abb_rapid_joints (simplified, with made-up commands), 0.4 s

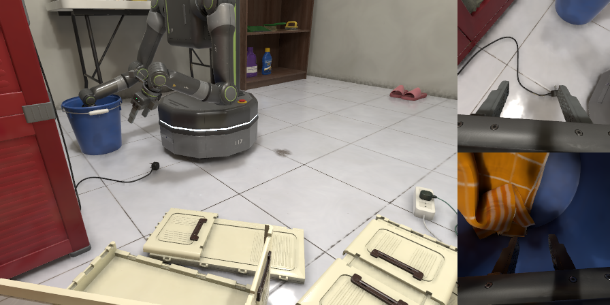R joints 22 10 53 -11 -77 -82, 508 -376 97, -3 -37 -93, 100 -8 0, 42. L joints 3 11 114 41 -94 -49, 443 172 290, 27 -52 -81, -88 -47 0, 70. Torso joints 196. Camera 820 1244 634, -55 -72 -42, -79 61 -1
T_ROB_R: MoveAbsJ [22.4,10.3,52.7,-11.5,-77.2,-81.5], v10, fine, tool0;
T_ROB_R: g_MoveTo 41.8;
T_ROB_L: MoveAbsJ [2.6,10.8,113.6,41.2,-93.7,-49.0], v10, fine, tool0;
T_ROB_L: g_MoveTo 69.7;
Set_torso [195.7];

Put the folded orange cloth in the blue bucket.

T_ROB_R: MoveAbsJ [22.8,10.3,51.1,-11.5,-75.8,-82.3], v20, fine, tool0;
T_ROB_R: g_MoveTo 32.8;
